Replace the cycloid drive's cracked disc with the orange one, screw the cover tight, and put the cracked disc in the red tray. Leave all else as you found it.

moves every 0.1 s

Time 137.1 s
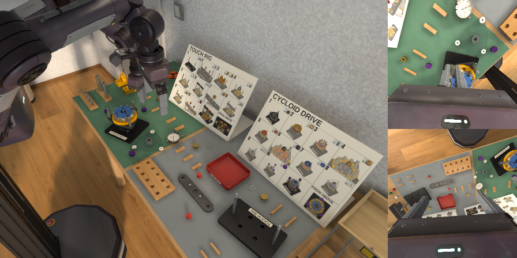C543 R470615409500600500455500589110e425543348 L446672487499600500464499407010e379573513

L527535517500494500500
L517544511
L507549506
L501549503501500499500
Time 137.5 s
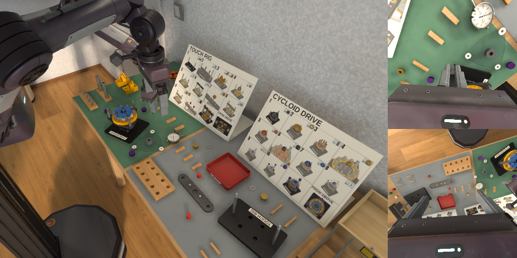C543 R470615409500600500455500589110e425543348 L453689491499600499467499406010e387586508

L499543501
L499533500
L498522500500500499500e501522497
L498513500e502515498
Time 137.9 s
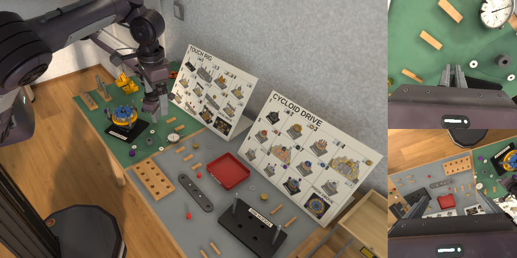C543 R470615409500600500455500589110e425543348 L453705491499600500467500406010e389597506

L498506500
hold
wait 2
L498501500500500500515
L498501500500500500510
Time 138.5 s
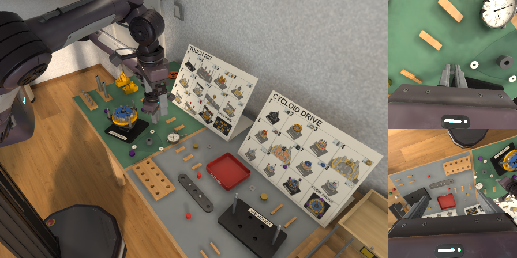C543 R470615409500600500455500589110e425543348 L453706491500600500467500406010e390598505

hold
hold
hold
hold
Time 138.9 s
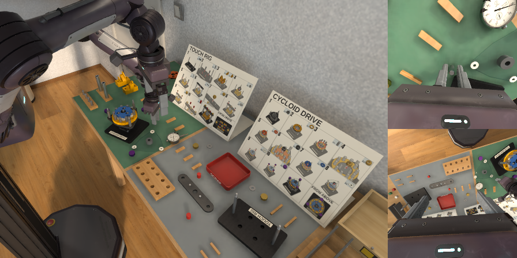C543 R470615409500600500455500589110e425543348 L453707491499600500467500406020e390598505

hold
hold
hold
hold
L499485500
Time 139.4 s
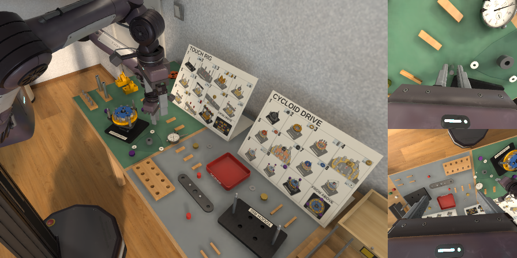C543 R470615409500600500455500589110e425543348 L453706491499600500467500406020e390598506

L498470500
L496458500
L492453500500500500503
L483452500
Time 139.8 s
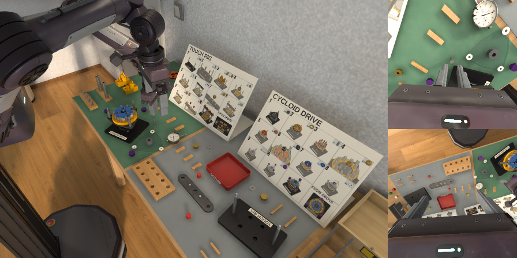C543 R470615409500600500455500589110e425543348 L452690491500600500467500406020e386587510

L472457500499502500500
L461468500499504500500
L453480500500506501503
L448490499500506501495
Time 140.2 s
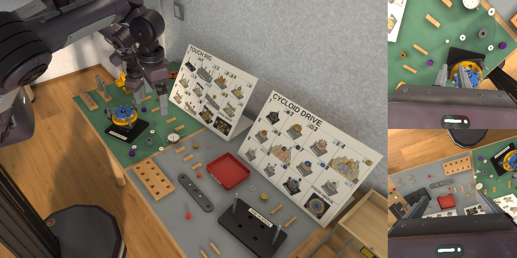C543 R470615409500600500455500589110e425543348 L436675491500600500462500408023e374577521

L446496499500507501500
L446499499500507500500
L450502499500506500500e470499518
L464512499500504501500e484503510
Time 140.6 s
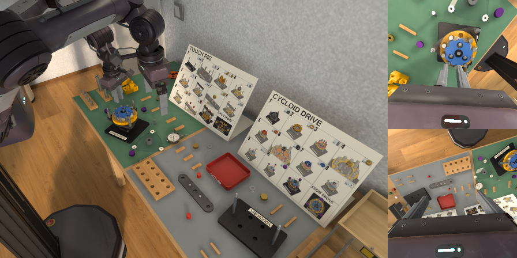C543 R470615409500600500455500589110e425543348 L413675491501600500453501412018e358576531

L481520499499502501500e497508504
L492515500
hold
hold
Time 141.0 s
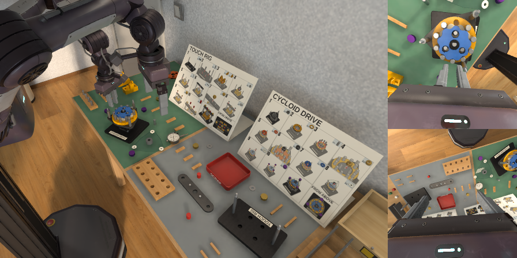C543 R470615409500600500455500589110e425543348 L409680491500600499451499413018e357578533

hold
hold
hold
L500500499
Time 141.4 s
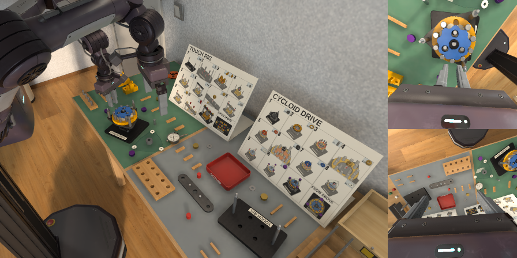C543 R470614409500600500455500589110e425543348 L409680491500600500451499413018e357578533

hold
hold
hold
L498506500501501500500
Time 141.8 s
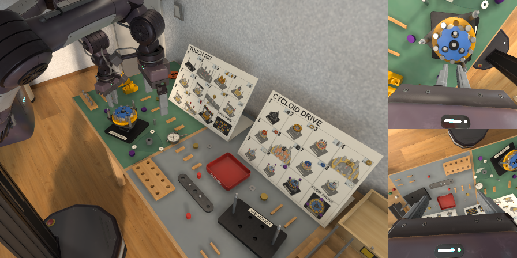C543 R470615409500600500455500589110e425543348 L409680491500600500451499413018e357578532

L498512501
L499514501
L500513501
L500508499
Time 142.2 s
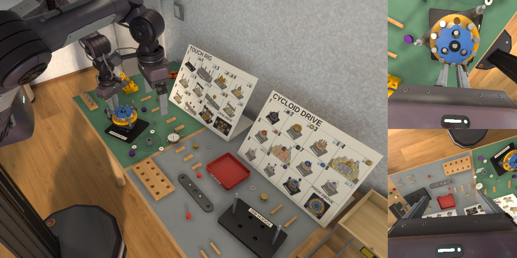C543 R470615409500600500455500589110e425543348 L409686491499600500451500413018e359581532

hold
L500499499
L499499499500500499482
hold
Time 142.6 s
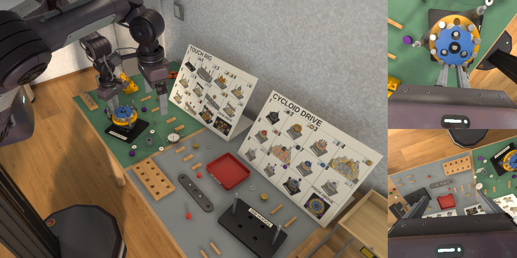C543 R470615409500600500455500589110e425543348 L409687491500600500451500413018e359581532

hold
hold
hold
hold
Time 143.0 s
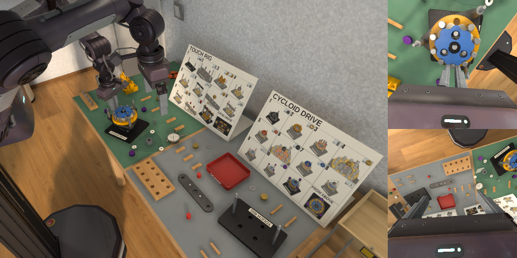C543 R470615409500600500455500589110e425543348 L409687491500600500451500413010e359581532

hold
hold
L499490500
L499481500
L499478499
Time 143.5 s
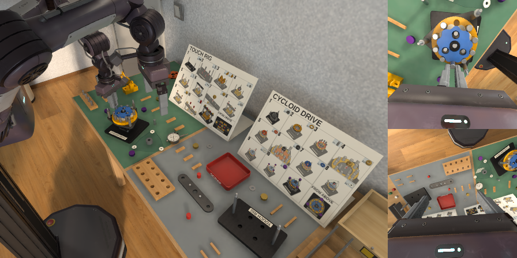C543 R470615409500600500455500589110e425543348 L409682491500600500451500413010e358579532

L498478499
L497475501
L493474502
L478479509
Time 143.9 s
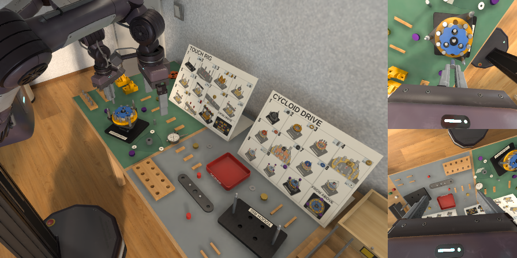C543 R470615409500600500455500589110e425543348 L407671492501600500451501413010e353575533

L462489515
L456505518e459506513
L458520518
L468534513
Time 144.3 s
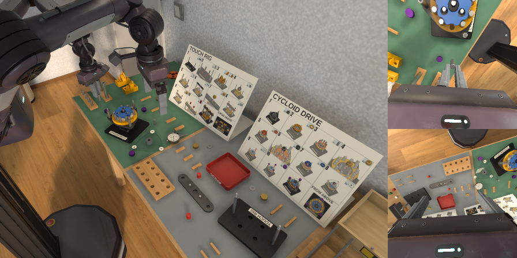C543 R470614409500600500455500589110e425543348 L391674499501600500451500413010e335577539

L479544509
L490549505e501534505
L496549501e505537504
L498541499e506532502
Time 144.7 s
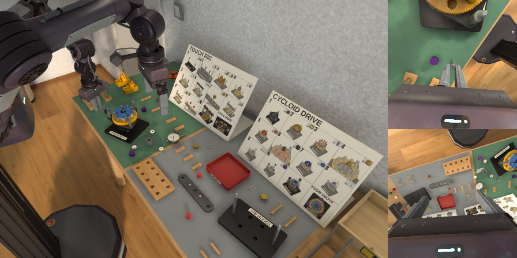C543 R470615409500600500455500589110e425544349 L385697502500600500451500413010e334591542

L499532499e507522501
L499522499e506513499
L499512499
L499505500
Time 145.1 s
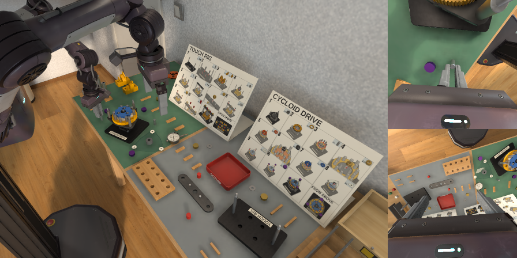C543 R470615409500600500455500589110e425544348 L385706501500600500451500413010e336598542

hold
hold
hold
L499500500501499500515
L499500500501499500510
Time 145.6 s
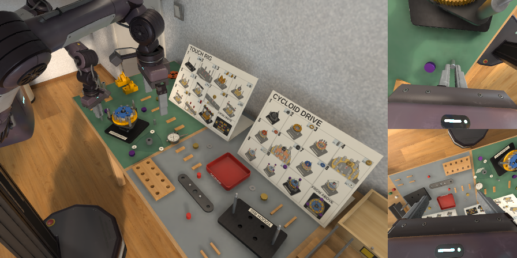C543 R470615409500600500455500589110e425544349 L385706501500600500451501413010e336598542

hold
hold
L499500499
hold
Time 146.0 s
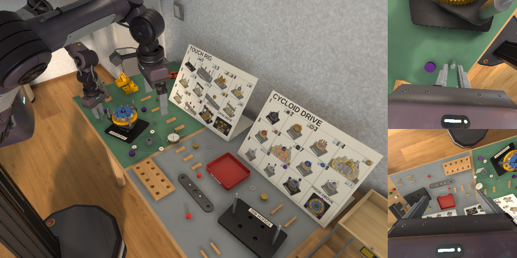C543 R470615409500600500455500589110e425544349 L385706502500600501451501413020e336598542

hold
hold
L500499499
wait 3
L499487499
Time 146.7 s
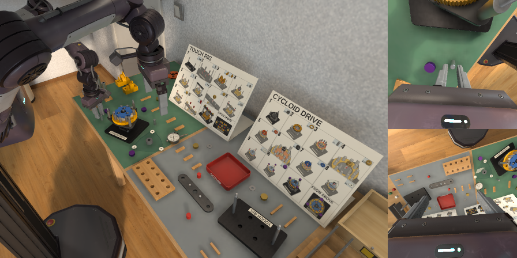C543 R470615409500600500455500589110e425544349 L385706501500600501451501413020e336598541

L499473499
L501462499
L503456497
L509455494
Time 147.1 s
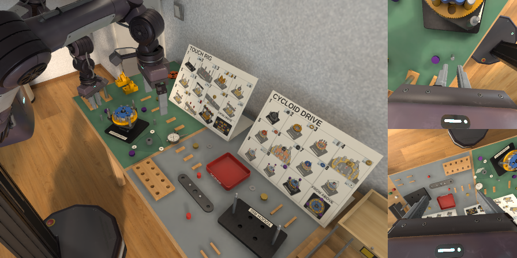C543 R470614409500600500455500589110e425544349 L386688501501600501451501413020e332593542

L517459491500497501540e516480497
L523468488500479501540e527474494
L527477486500460500540e533473490
L530486485500452500540e536481488
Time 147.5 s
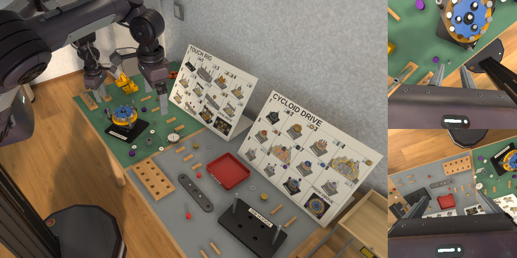C543 R470615409500600500455500589110e425543349 L397676496500600501490501401043e341582539

L531492485500450500540e536489487
L532496484500450499536e536492485
L532498483500450499500e536494483
L532500483500450499500e534499483
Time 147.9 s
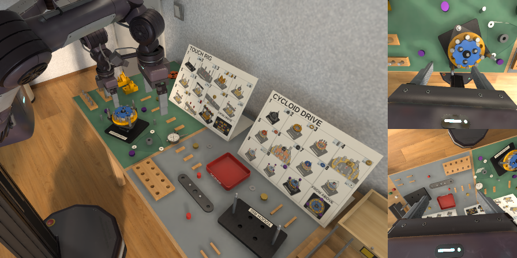C543 R470615409500600500455500589110e425543348 L412674489500600501562501421086e357578533

L530503485500453499500
L521511489500469500500
L510518494500486500500
L502513498500496499500
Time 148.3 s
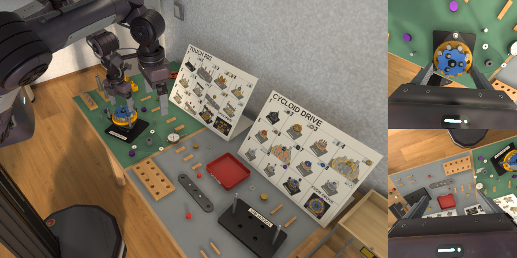C543 R470615409500600500455500589110e425543348 L420680484499600501587501451086e367582528

L499504501
hold
hold
L499506500499500500500
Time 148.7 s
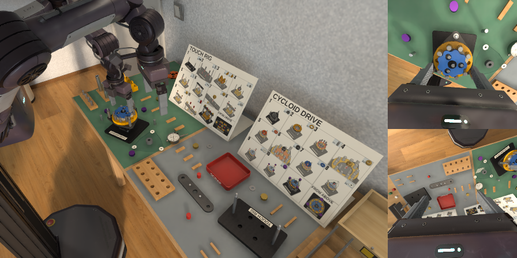C543 R470614409500600500455500589110e425543348 L420681485500600501587500451086e367583528

L499512500
L499515501
L499514500
L498508500
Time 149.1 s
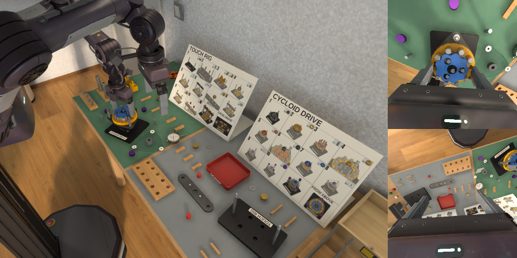C543 R470615409500600500455500589110e425543348 L420687485500600500587500451086e368586528

hold
hold
L499499500500500500460
L500500500500500500460
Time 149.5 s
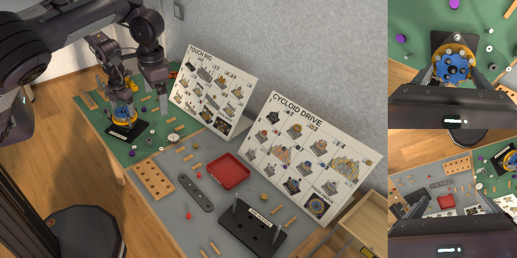C543 R470615409500600500455500589110e425543348 L420687485500600500587500451086e368587528

L500500500500500500460
L499499499
L498499499500500500490
L499499500500500500490
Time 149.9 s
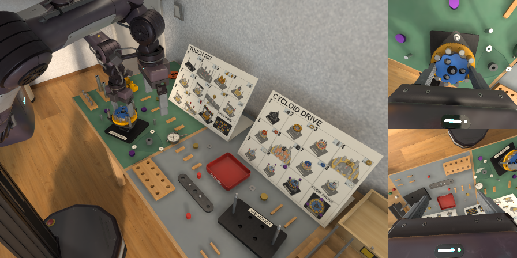C543 R470615409500600500455500589110e425543348 L420687485500600500587500451074e368587528

L499499500500500499490
hold
hold
hold
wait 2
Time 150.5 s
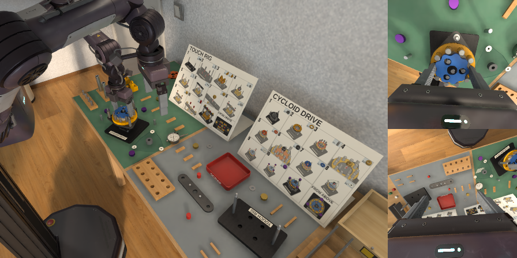C543 R470615409500600500455500589110e425543348 L420687485500600500587500451074e368587528

L499490500
L498481500
L497474503
L495472508e490484503
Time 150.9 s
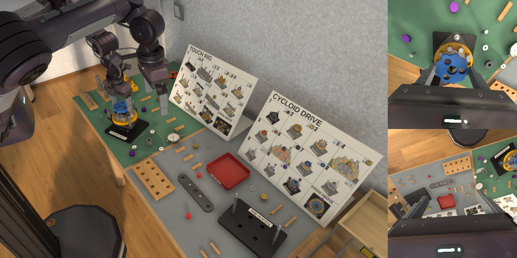C543 R470615409500600500455500589110e425543348 L419678486501600500587499451074e366583529

L490479524500500501500
L484488540
L480495548
L479501550
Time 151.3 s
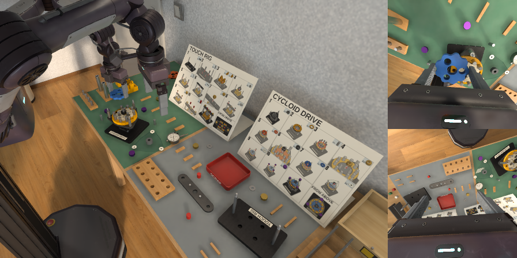C543 R470615409500600500455500589110e425543348 L413674503500600500587500451074e353580535

L480511548
L483520544e476508509
L486532534e488511505
L490541523e498517503
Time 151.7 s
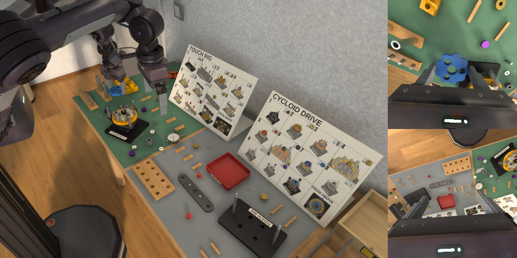C543 R470615409500600500455500589110e425543348 L406685521499600499587500451074e342584539

L494548513e507520501
L498549505
L499543500e510525500
L499534499e509524499
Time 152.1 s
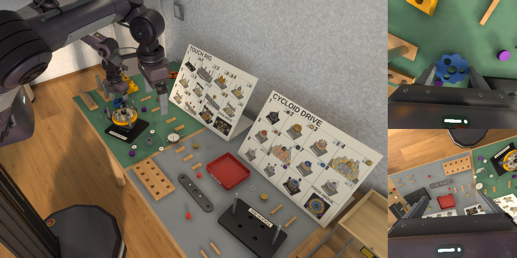C543 R470615409500600500455500589110e425543348 L405706524499600500587500451074e345594540

L499523499
L500513498
L499505498
hold
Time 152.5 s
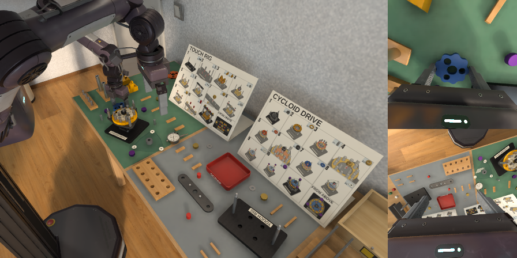C543 R470615409500600500455500589110e425543348 L405711524500600500587500451074e346598539

hold
L499500499500500500514
hold
hold
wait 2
